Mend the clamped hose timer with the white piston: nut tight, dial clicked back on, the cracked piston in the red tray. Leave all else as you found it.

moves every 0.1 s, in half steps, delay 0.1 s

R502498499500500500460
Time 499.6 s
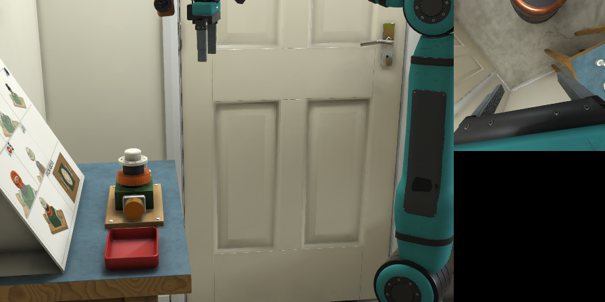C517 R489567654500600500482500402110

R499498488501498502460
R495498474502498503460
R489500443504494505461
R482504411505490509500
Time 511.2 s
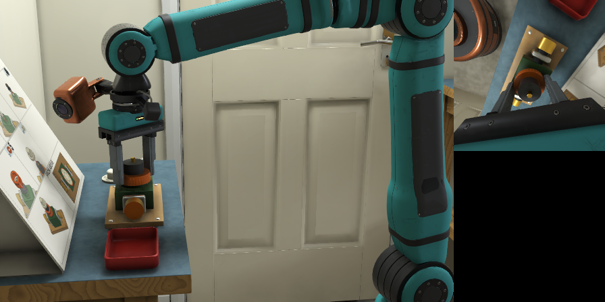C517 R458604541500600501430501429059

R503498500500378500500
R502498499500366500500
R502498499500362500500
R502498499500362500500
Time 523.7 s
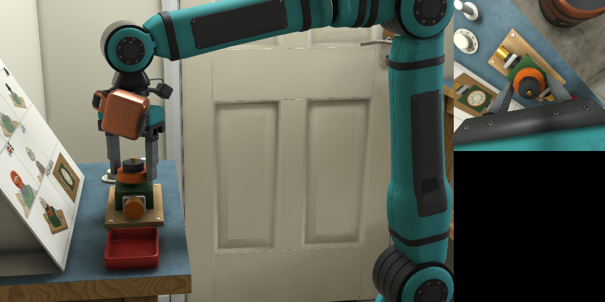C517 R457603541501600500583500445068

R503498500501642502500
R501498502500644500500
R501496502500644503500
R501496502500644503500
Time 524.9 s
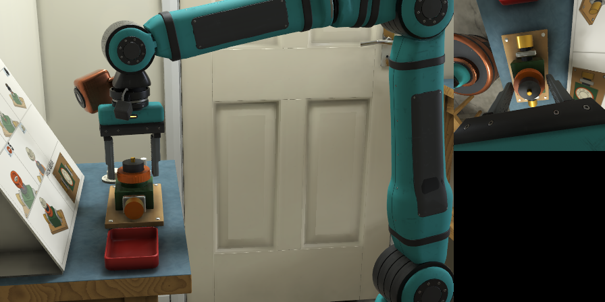C517 R457603541500600500401500489068

R503496500500642500500
R501496502500642500500
R501496502500616500500
R501498502500572500500
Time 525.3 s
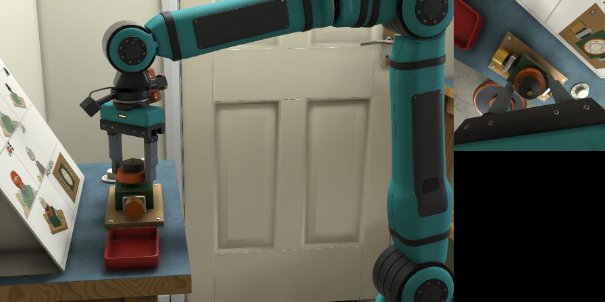C517 R457603541499600500423499564068

hold
hold
hold
R503498500499500498460
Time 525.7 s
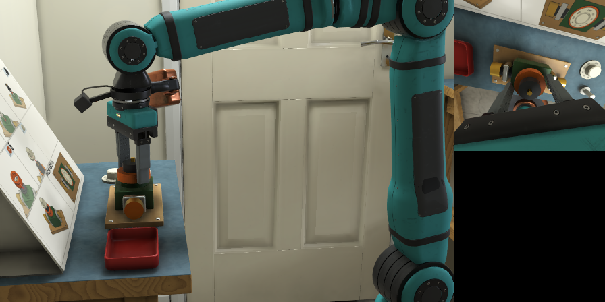C517 R457603541499600500447499585068

R503498500499500498460
R503498500500500500460
R503498500500500500490
R503498500500500500490
R503498500500472500490
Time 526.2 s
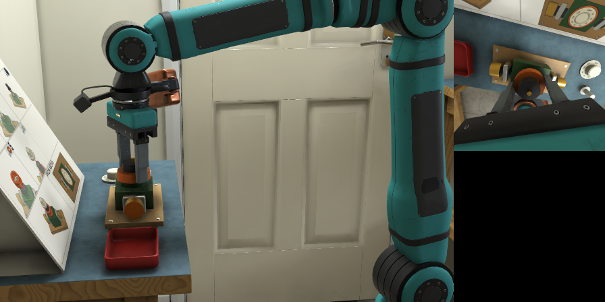C517 R457603541500600500447499585059

R503496500500428500500
R503496500500388500500
R503496500500366500500
R503496500500358500500
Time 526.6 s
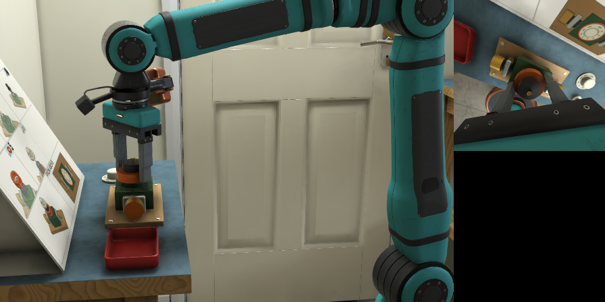C517 R457603541500600500424500565059

R503496500502358499500
R503496500502358499500
R503496500500358500500
R503496500500356500500
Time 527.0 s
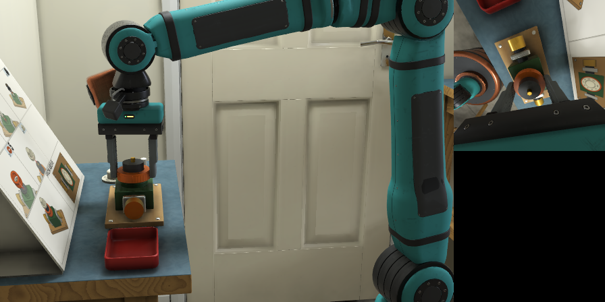C517 R457603541500600501400500490059

R503496500499356498500
R503496500499356498500
R503496500502356499500
R503496500502356499500
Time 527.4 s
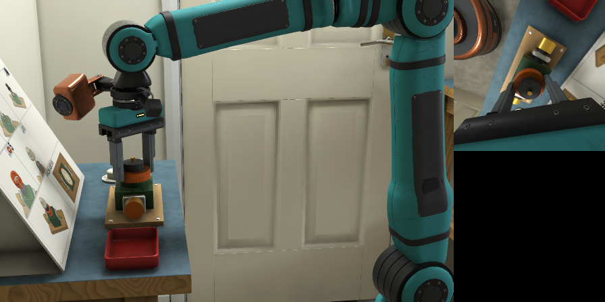C517 R457603541499600500439500421059

R503496500502356499500
R503496500502358499500
R503496500502358499500
R503496500502356499500
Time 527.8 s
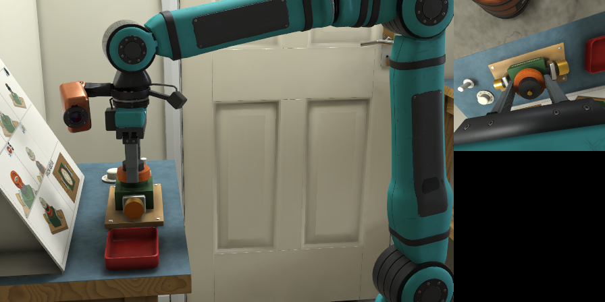C517 R457603541500600500515500401059

R503496500502356499500
R502496499503356500500
R502496499501356502500
R502496499501356502500
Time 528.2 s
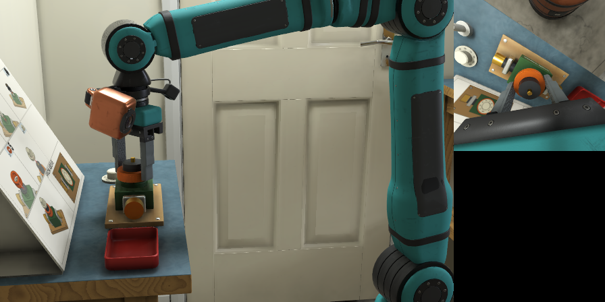C517 R457602541500600500582500443059

R502496499500358500500
R502496499500358500500
R502496499500358500500
R503496500500356500500
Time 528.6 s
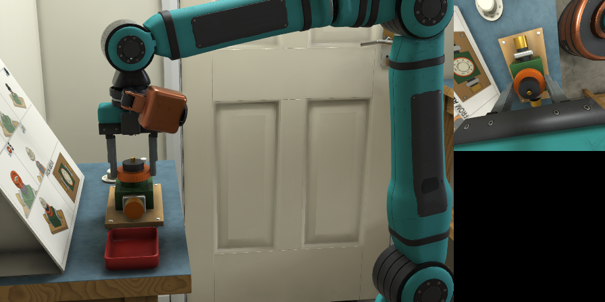C517 R457602541500600500598500520059

R503496500500356500500
R503496500500356500500
R504496499500356500500
R504496499500384500500
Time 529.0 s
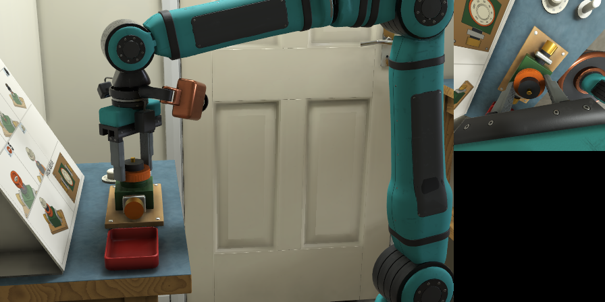C517 R457602541500600500552500585059

R504496499500428500500
hold
hold
hold
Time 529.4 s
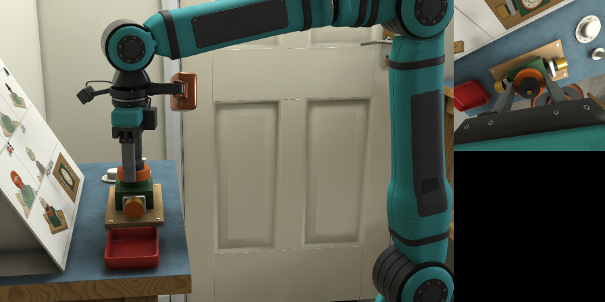C517 R457602541500600500504500600059

hold
R503498500
hold
hold
hold
R501498502500500500500
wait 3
R503498500500500500510
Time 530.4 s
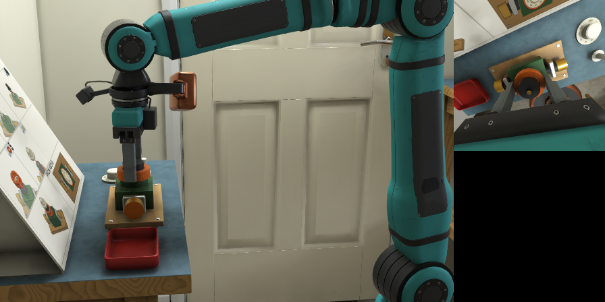C517 R457602541500600500503500600059

R503498500500500500509
R503498500500502500500
R503496500500532500500
R503496500500574500500
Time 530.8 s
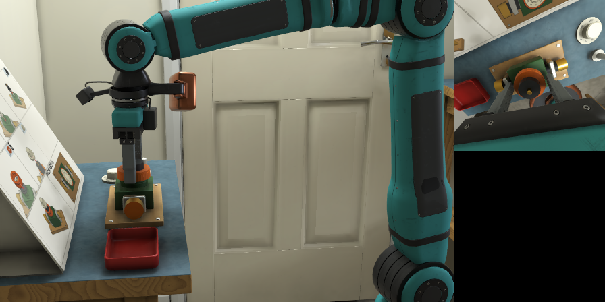C517 R457602541500600500504500600068

R503496500498610501500
R503498500498630501500
R503498500498638501500
R502498503500640500500
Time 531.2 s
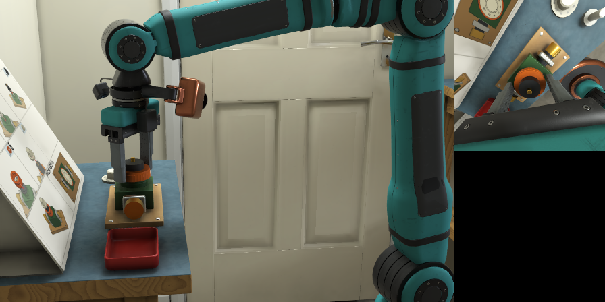C517 R457602541500600500559500581068

R502496503500640500500
R501496502500640500500
R503496500498642501500
R503498500498642501500
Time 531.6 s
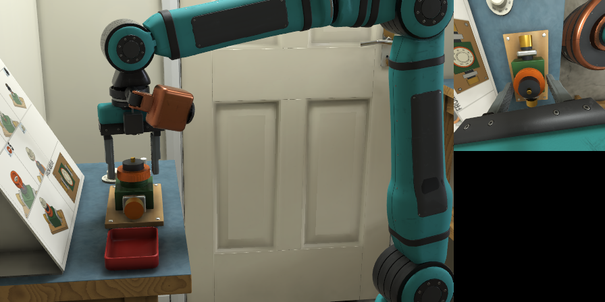C517 R457602541500600501599499514068

R503498500498642501500
R501498502498640501500
R501498502500640503500
R502498503501642502500
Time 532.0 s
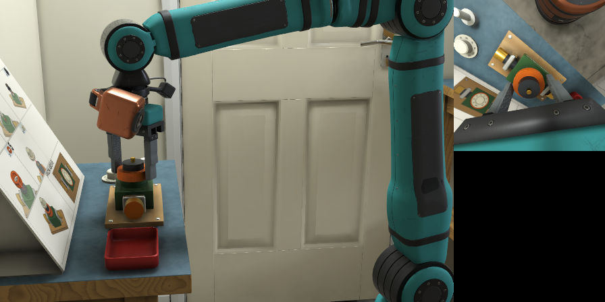C517 R457602541501600500579500439068

R504496502501642502500
R503496500498642501500
R503496500500640503500
R501498502500640503500
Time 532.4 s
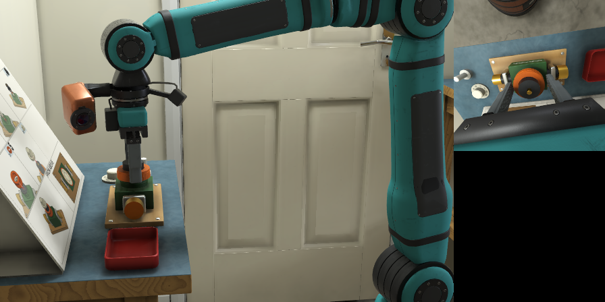C517 R457602541500600500511500401068

R501498502501640502500
R501498502500642500500
R503498500500642500500
R503496500500642500500
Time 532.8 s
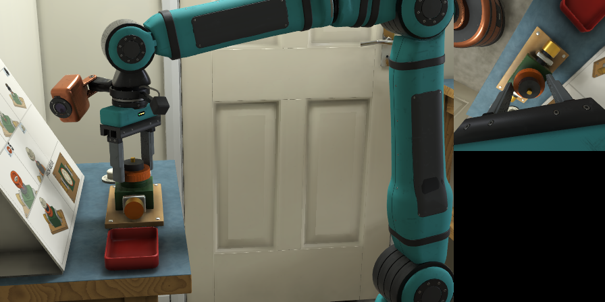C517 R457602541500600500436500423068

R503496500500642500500
R503496500500642500500
R501498502500640500500
R501498502500640500500
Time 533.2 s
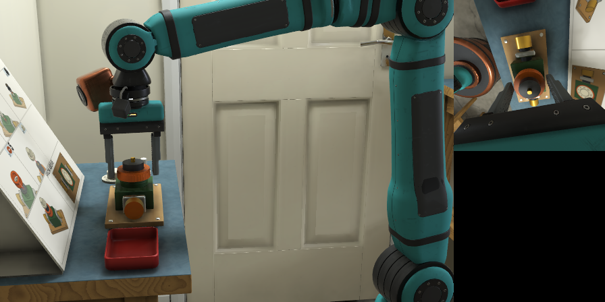C517 R457602541500600500400500493068

R501498502500640500500
R503498500502642499500
R504498502502614499500
R503498500500570500500
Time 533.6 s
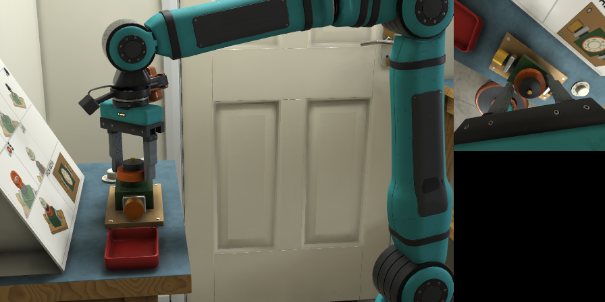C517 R457602541500600500425500566068

hold
R501496502500510500500
hold
R502496503500500500460
